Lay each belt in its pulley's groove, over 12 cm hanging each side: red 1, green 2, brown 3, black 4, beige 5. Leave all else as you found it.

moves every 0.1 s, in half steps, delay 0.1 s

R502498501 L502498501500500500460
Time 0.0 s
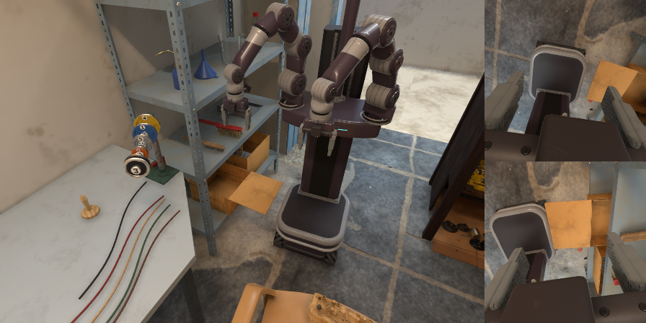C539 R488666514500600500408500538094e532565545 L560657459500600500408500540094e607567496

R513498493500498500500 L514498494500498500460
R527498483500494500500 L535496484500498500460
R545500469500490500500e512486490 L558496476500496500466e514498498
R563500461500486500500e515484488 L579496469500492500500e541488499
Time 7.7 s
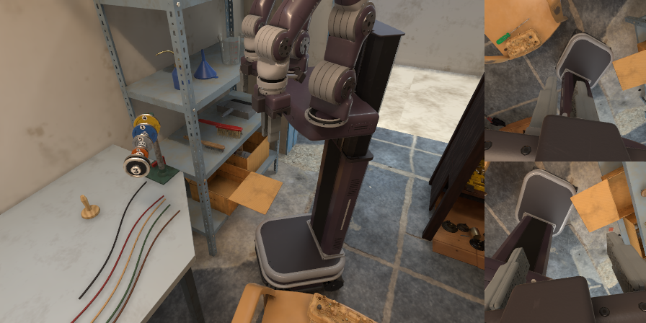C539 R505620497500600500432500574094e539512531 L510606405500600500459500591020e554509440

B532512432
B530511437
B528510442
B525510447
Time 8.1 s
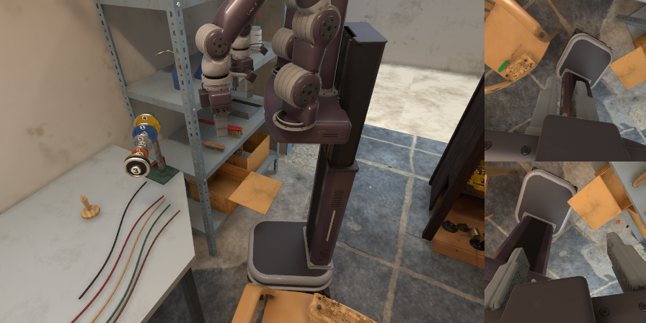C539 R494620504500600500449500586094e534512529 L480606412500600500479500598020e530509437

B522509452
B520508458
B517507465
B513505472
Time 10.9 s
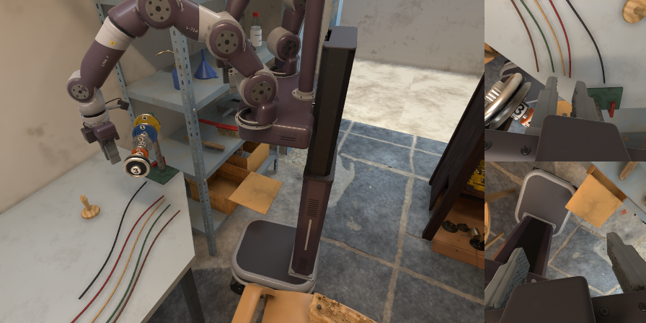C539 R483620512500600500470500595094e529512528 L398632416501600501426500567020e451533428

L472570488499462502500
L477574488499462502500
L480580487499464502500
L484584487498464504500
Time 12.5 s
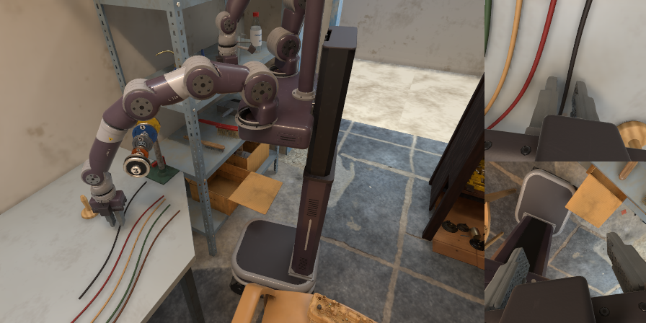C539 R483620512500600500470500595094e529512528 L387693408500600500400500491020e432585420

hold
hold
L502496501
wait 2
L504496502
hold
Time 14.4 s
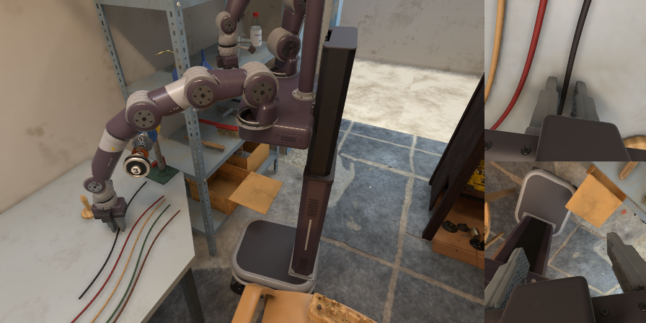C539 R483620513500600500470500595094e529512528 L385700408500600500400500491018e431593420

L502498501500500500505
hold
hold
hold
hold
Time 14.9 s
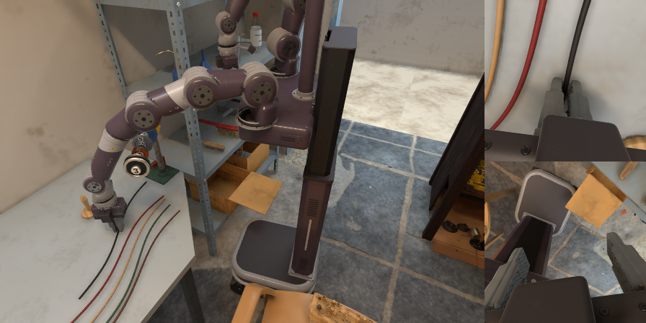C539 R483620512500600500470500595094e529512528 L385700408500600500400500491010e431593420

L502498501500500500490
L502498501
hold
hold
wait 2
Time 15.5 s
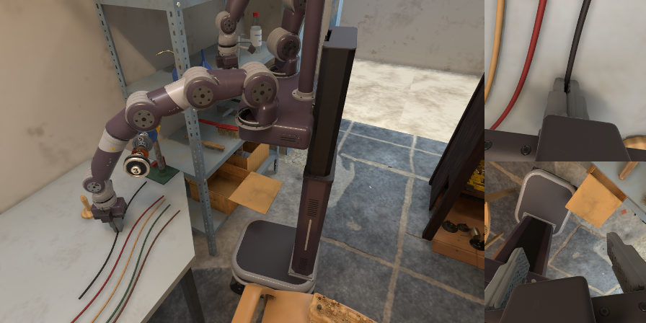C539 R483620512500600500470500595094e529512528 L385700407501600500400501491005e431593420

hold
L502476501
L503452499
L503430495
L502414488499500502500
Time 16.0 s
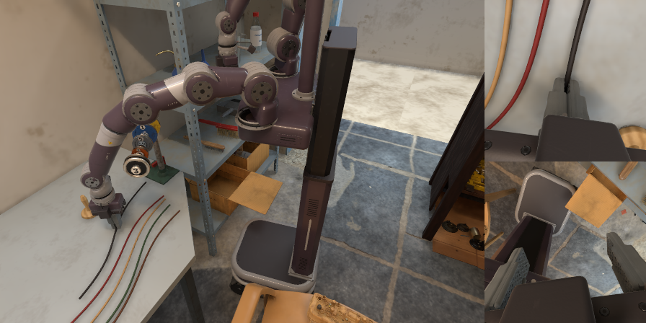C539 R483620512500600500470500595094e529512528 L385694407500600500400500491005e431588420

L504402479
L508398472497502501500
L510400463497504501500
L516402456497508501500
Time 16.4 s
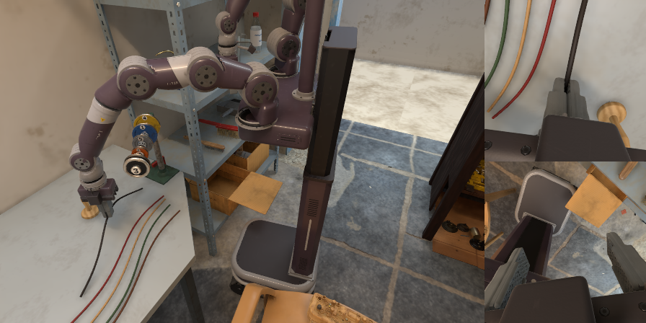C539 R483620512500600500470500595094e529512528 L386673402498600499400498492005e433569418

L526406450496512500500
L534410448496518498500
L544416451498524499500
L553418455498530499500
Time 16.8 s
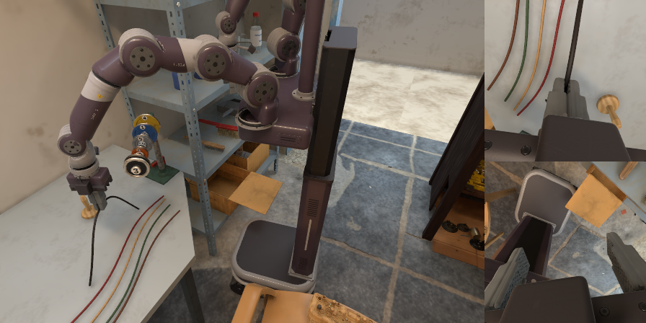C539 R483620512500600500470500595094e529512528 L392653391497600497400497504005e441553414

L563424461498534499500
L570428469499536497500
L576430479499536497500
L579430491500536496500
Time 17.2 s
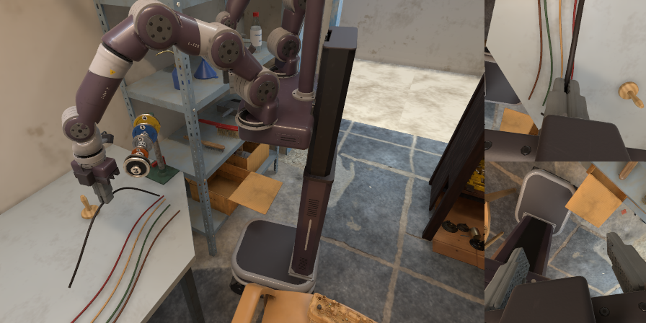C539 R483620512500600500470500595094e529512528 L406638383495600497405496530005e452538411

L575434512502536496500
L568438533502536496500
L552444556502536496500
L534450577502536496500
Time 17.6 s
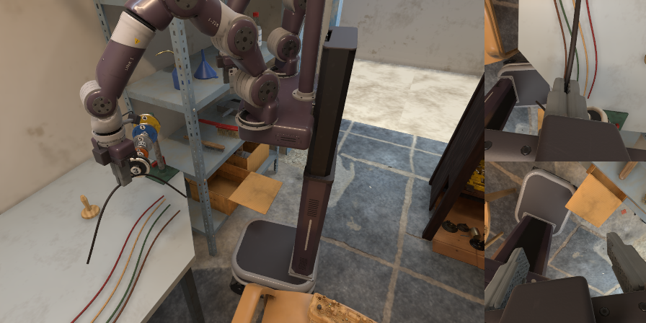C539 R483620512500600500470500595094e529512528 L421624388496600499416497554005e466524415

L517458592502536496500
L504466601501536498500
L496470604501534498500
L490474605501532498500
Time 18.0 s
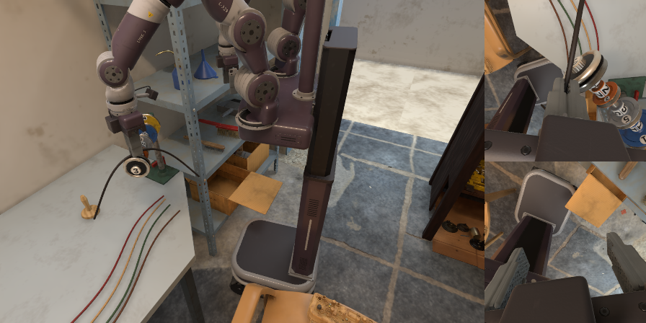C539 R483620512500600500470500595094e529512528 L424616408497600499434499575005e474516426

L486478605503532499500
L483480606503532499500
L481484605503530499500
L479486604503530499500
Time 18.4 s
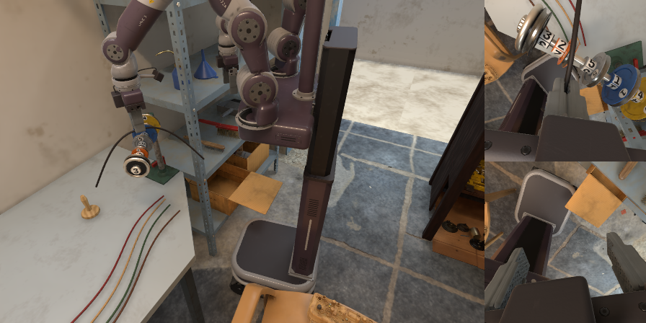C539 R483620512500600500470500595094e529512528 L421612430498600499453500588005e476514436

L477490605503530499500
L478494603501528498500
L480498595503526499500
L482504583502522501500
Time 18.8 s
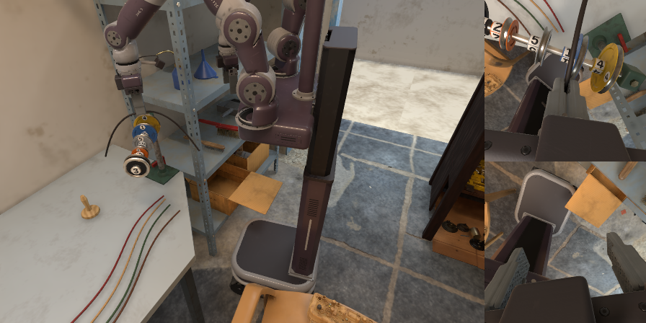C539 R483620513500600500470500595094e529512528 L416610452500600499473501596005e473515444

L484510566502518501500
L488514550502514501500
L492516532502508501500
L498516517502504501500
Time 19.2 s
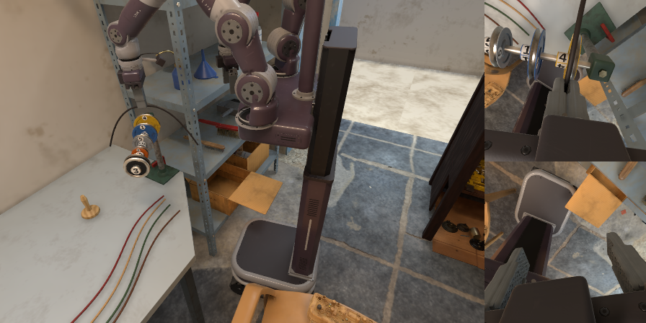C539 R483620513500600500470500595094e529512528 L412613465500600500485500599005e468518450

hold
hold
L503498499
hold
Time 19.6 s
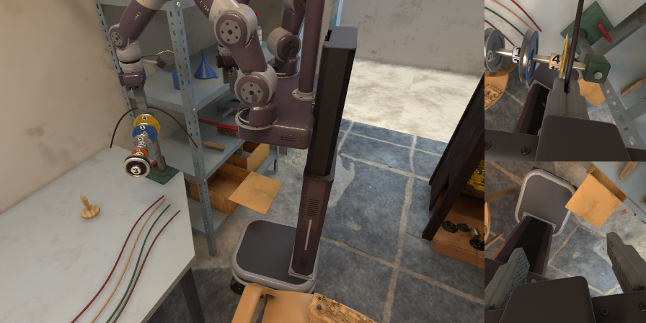C539 R483620513500600500470500595094e529512528 L412615467499600501486499599005e467519451

hold
hold
hold
hold
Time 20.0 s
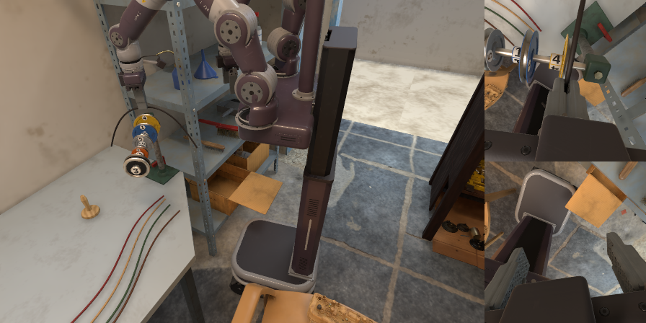C539 R483620513500600500470500595094e529512528 L412615467499600500486499599005e467519451

L500516500498502499500
L497532501
L497528501
L500514500500500500500
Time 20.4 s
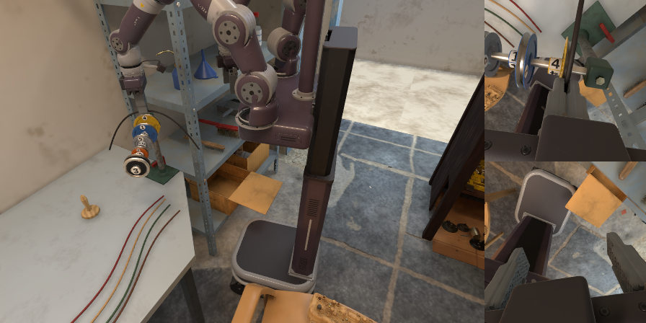C539 R483620513500600500470500595094e529512528 L411619467500600500487500599005e465521452

hold
L503498499
hold
hold
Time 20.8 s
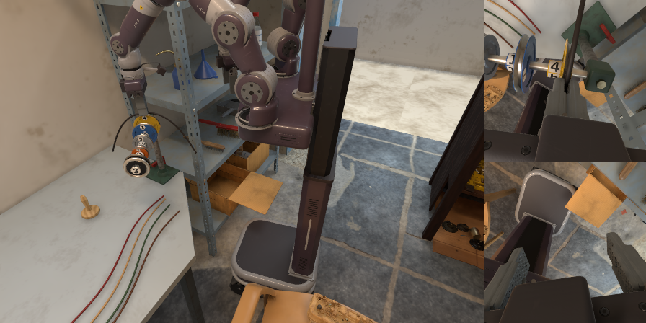C539 R483620513500600500470500595094e529512528 L411620467500600500487500599005e464522452

hold
hold
hold
L503498499500500500515
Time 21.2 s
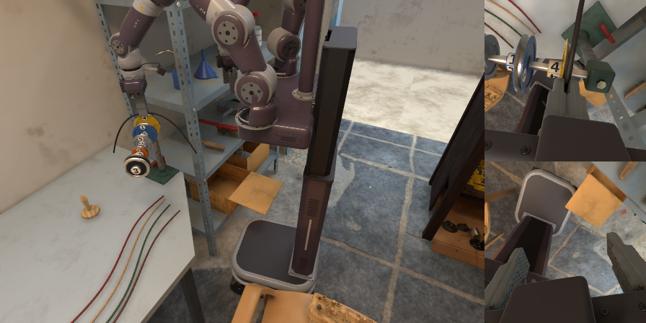C539 R483620513500600500470500595094e529512528 L411620467500600500487500599005e464522452

hold
hold
hold
L501488498
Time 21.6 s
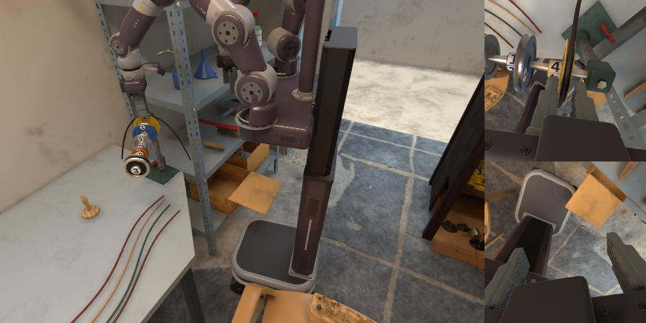C539 R483620513500600500470500595094e529512528 L411620467500600500487500599020e464522452

L499470493500498500500
L492456476500492500500
L484454449500486500500
L476468424500478500500
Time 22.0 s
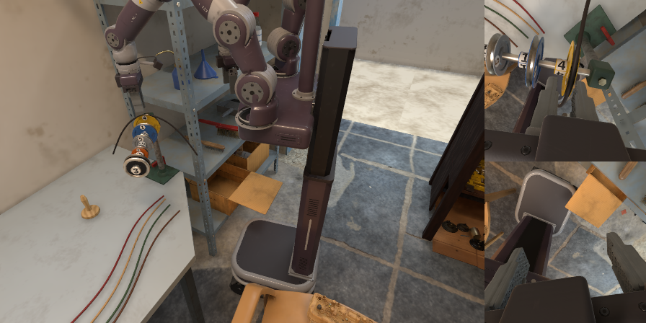C539 R483620513500600500470500595094e529512528 L410613463500600500483500599020e465520451

L468488409500472500500
L466510405499470502500
L468526406499468502500
L472542411499466502500
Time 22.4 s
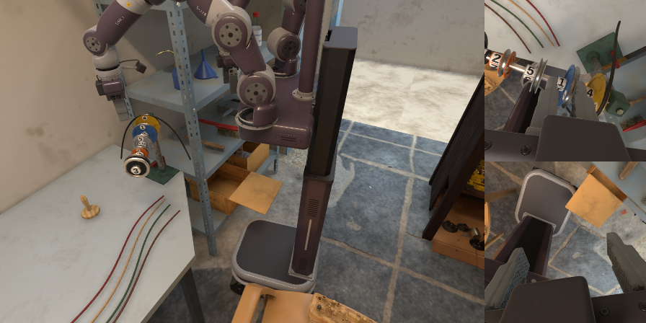C539 R483620513500600500470500595094e529512528 L403612443500600501463499593020e463520443

L475554417500464500500
L478564425498464499500
L480572431497464501500
L482578434499464502500
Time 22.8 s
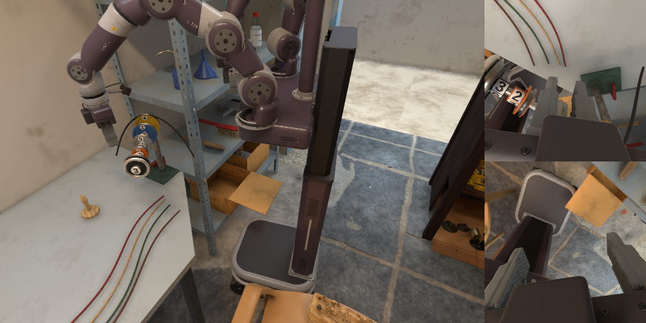C539 R483620512500600500470500595094e529512528 L397625426501600501439500579020e454528434

L482580439499464502500
L484582440498464499500
L486582441498464499500
L491586443499464502500
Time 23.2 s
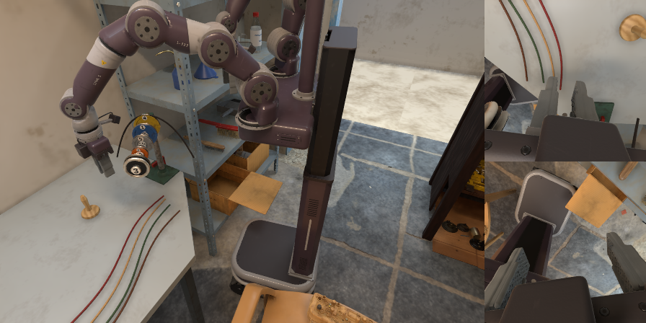C539 R483620512500600500470500595094e529512528 L392643412502600501420501560020e444541425

L500588448499464502500
L509590453497464501500
L515592458496464503500
L515594463498466504500
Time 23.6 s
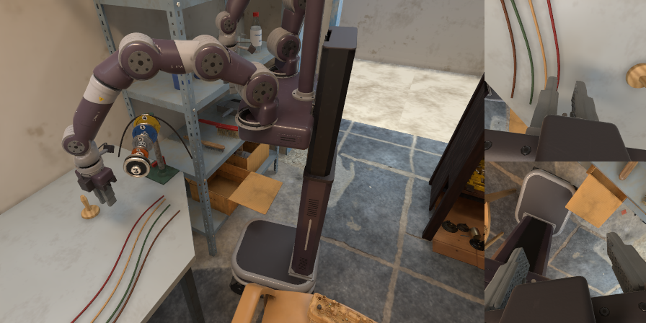C539 R483620512500600500470500595094e529512528 L392662400502600501407501536020e438556417

L518592466498468504500
L517588473496472503500
L514578478496476503500
L512564486499484502500
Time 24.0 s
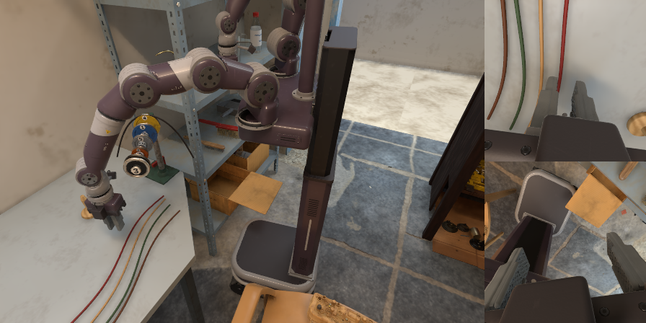C539 R483620512500600500470500595094e529512528 L394682393501600500401501514020e436571411

L508550493499490502500
L505534496499494502500
L504514500
hold
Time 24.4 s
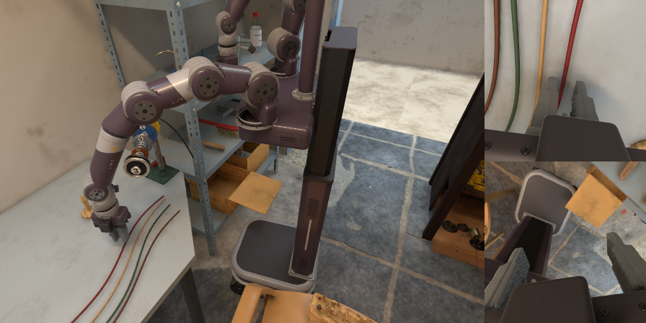C539 R483620512500600500470500595094e529512528 L395692391500600500400500506020e436582409

hold
L502498501
L502504501499498502500
L502516501499496502500
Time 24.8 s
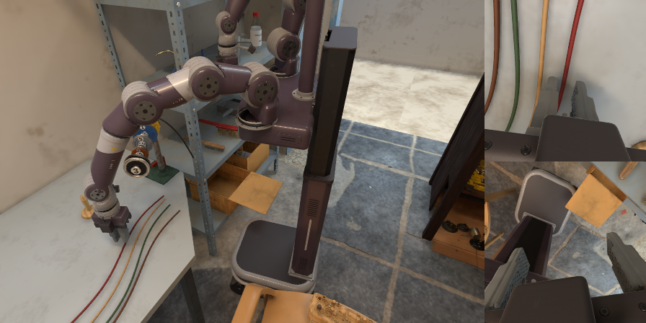C539 R483620512500600500470500595094e529512528 L395692391500600500400500506020e436582409

L504524502
L504524502500498500500
L502520501
L502512501
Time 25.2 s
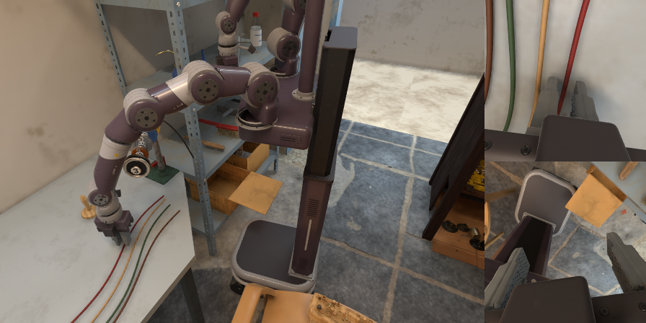C539 R483620512500600500470500595094e529512528 L396698391500600500400500504020e436586409

L502508501
L502506501
hold
hold
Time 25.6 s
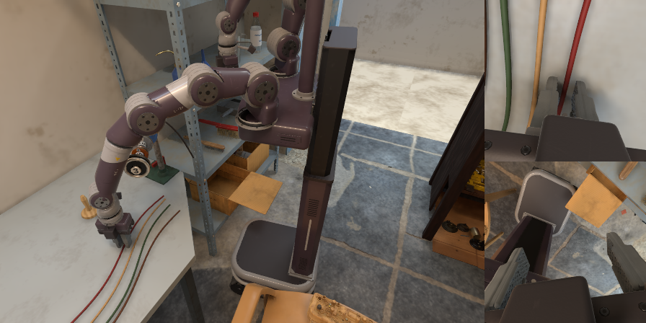C539 R483620512500600500470500595094e529512528 L396700391500600500400500504020e436589409

L502498501499500502480
hold
hold
hold
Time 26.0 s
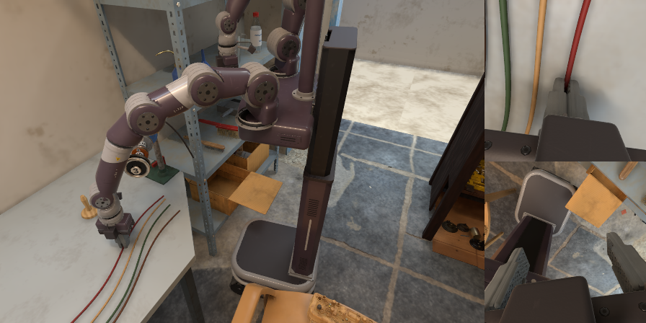C539 R483620512500600500470500595094e529512528 L395700391499600500400499504005e436589409

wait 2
L504476502
L502450501
L501426498
L502410496
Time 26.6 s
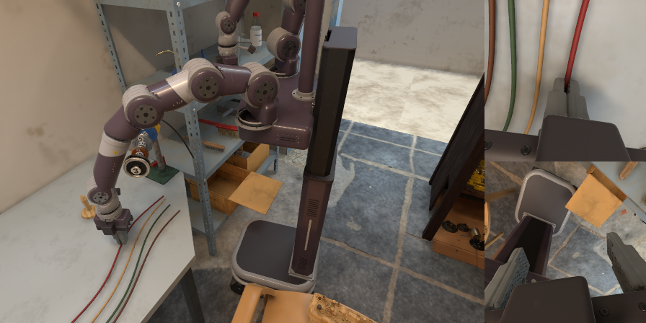C539 R483620512500600500470500595094e529512528 L396693391499600500400499504005e436584409

L502398492501502498500
L505392487
L508390484501504498500
L512392481501508498500
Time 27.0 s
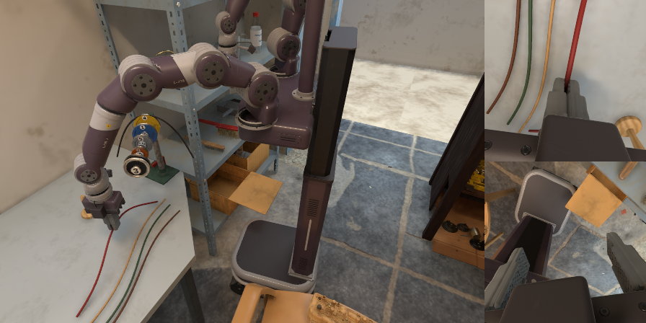C539 R483620512500600500470500595094e529512528 L396671389499600500400499505005e439566409

L523394478499516497500
L534396477499522497500
L544402480501528498500
L551408484501534498500
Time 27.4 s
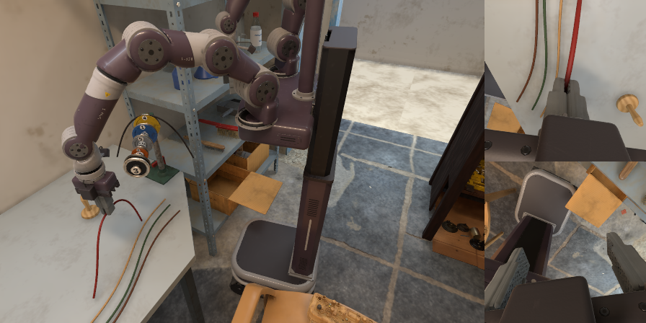C539 R483620512500600500470500595094e529512528 L402649384499600499402499519005e447548409

L554416492499536497500
L555420502500538496500
L557420516499538497500
L554420530499536497500
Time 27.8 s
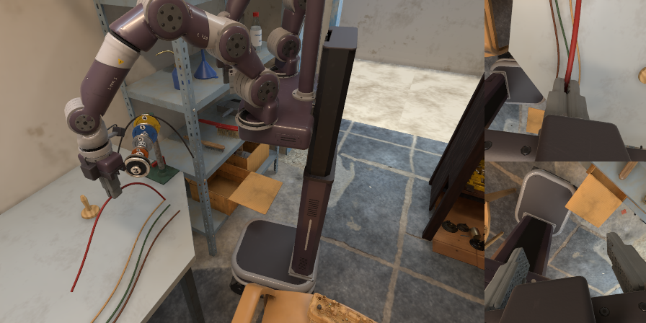C539 R483620512500600500470500595094e529512528 L413631383499600499411500545005e458533411

L545424553499538497500
L533432571501538498500
L521444585501538498500
L508458597501538498500
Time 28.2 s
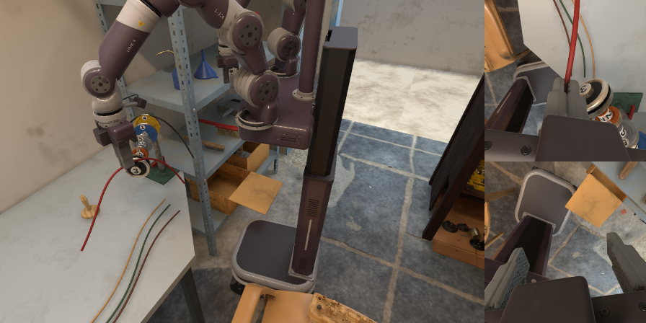C539 R484620512500600500470500595094e529512528 L422616396499600498427500568005e471520421

Re500502500 L497470605501538498500e516474547
L489478607501536498500
L484486609503536499500
L481492610503536499500
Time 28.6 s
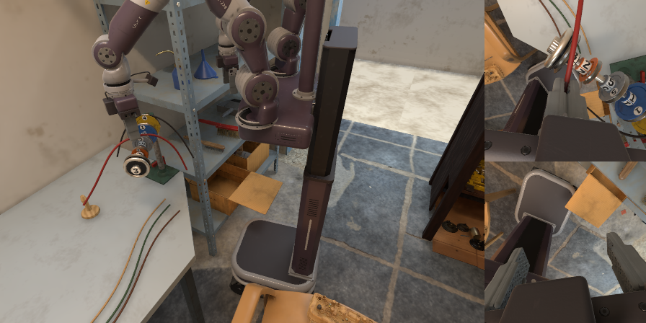C539 R483620512500600500470500595094e529512528 L421610418500600497449502586005e475514432

L479500609503536499500
L481508605504536500500
L481518596504532500500
L482524583503526499500
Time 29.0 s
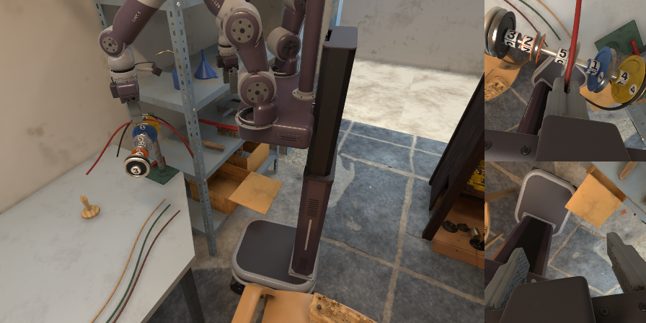C539 R483620513500600500470500595094e529512528 L416611441500600499473501596005e473515440

L486532561502520501500
L490536540502514501500
L497532523502508501500
L500522509
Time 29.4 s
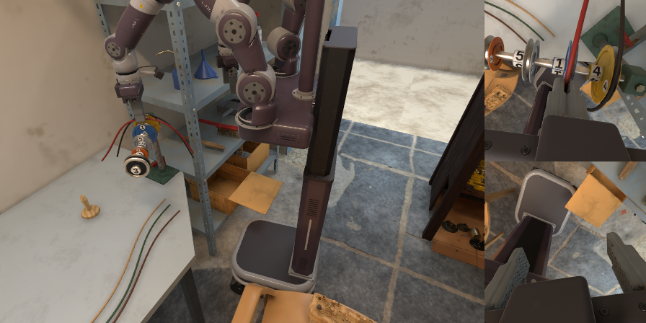C539 R483620513500600500470500595094e529512528 L413619452501600499486501599005e467518445

L503510504
hold
hold
hold
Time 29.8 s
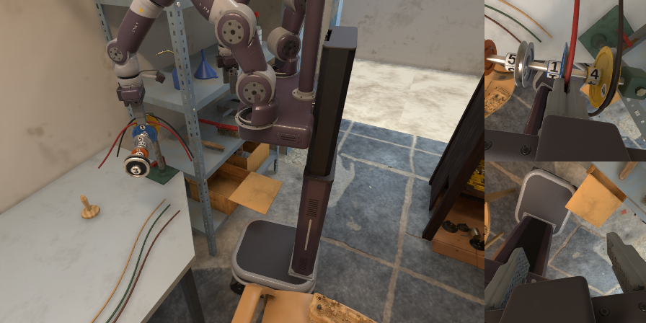C539 R483620513500600500470500595094e529512528 L413621453500600499487501599005e465520446

hold
hold
L501498498500500500515
hold
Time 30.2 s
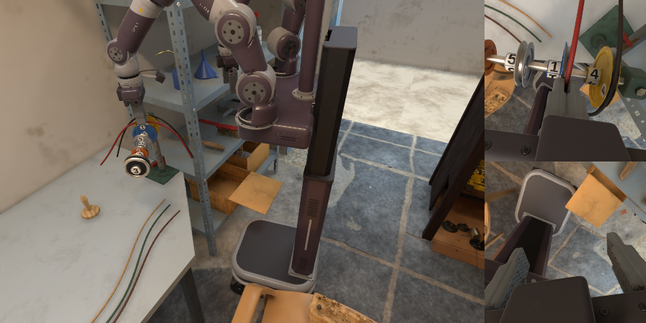C539 R483620513500600500470500595094e529512528 L413621453500600499487501599005e465520446

L502498501
hold
L502496501
L500480496
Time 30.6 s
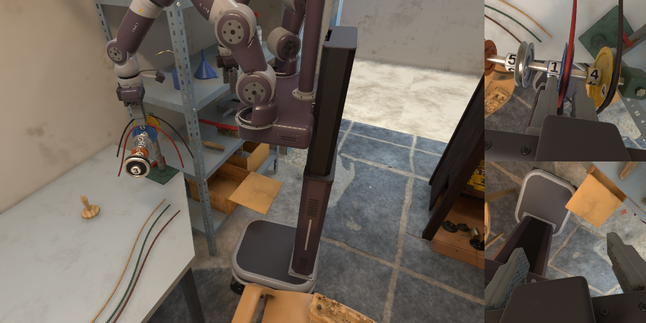C539 R483620513500600500470500595094e529512528 L413621453500600499487501599020e465520446

L496460487500496500500
L484452465500488500500
L472454440500480500500
L465474421500472500500
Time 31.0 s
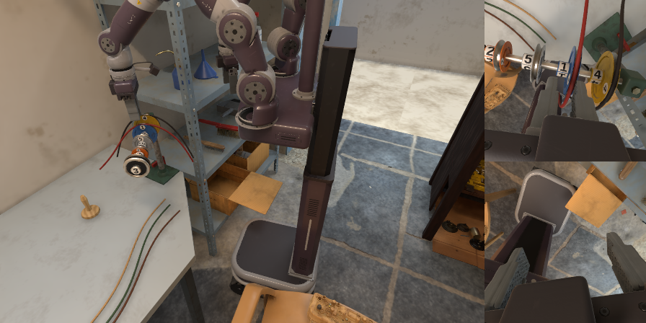C539 R483620513500600500470500595094e529512528 L411613448500600500481500598020e467518444

L461494410500468500500
L463516411500466500500
L465534416499464502500
L470550423499462502500
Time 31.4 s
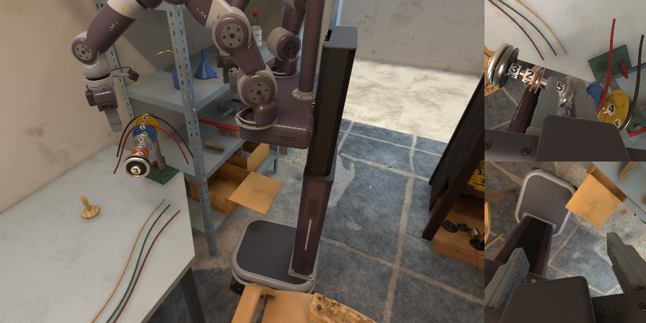C539 R483620512500600500470500595094e529512528 L402613429501600501457499590020e462521436

L475560431499464502500
L479570437497464501500
L483580442497464501500
L485586447497464501500
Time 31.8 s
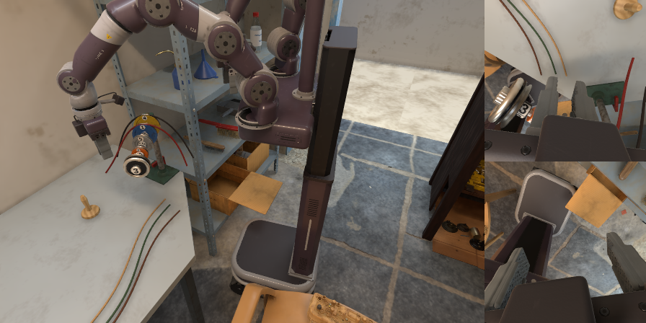C539 R483620512500600500470500595094e529512528 L396627414501600501434500575020e452530428

L486590450497464501500
L486590452497464501500
L489590452498464499500
L495590453499464502500
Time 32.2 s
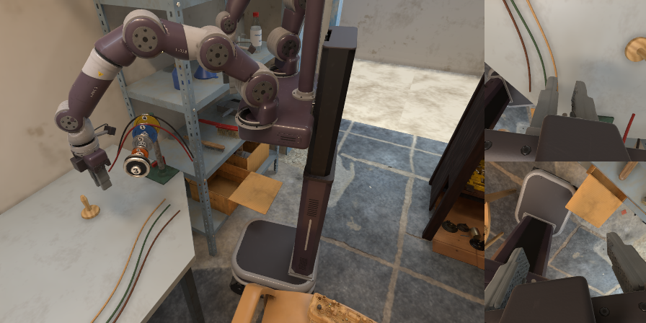C539 R483620512500600500470500595094e529512528 L392647402502600500416502554020e443545420

L505590455499464502500
L518590457497464501500
L528588460496464503500
L536586465498466504500
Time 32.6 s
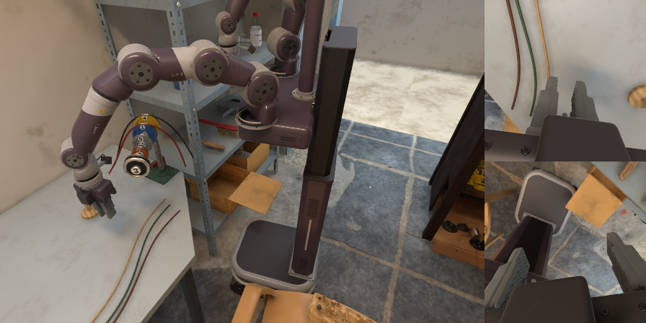C539 R483620512500600500470500595094e529512528 L394667392503600500404503529020e438561412

L543582469498470504500
L540576476498474504500
L533566484498480504500
L525554491498488504500
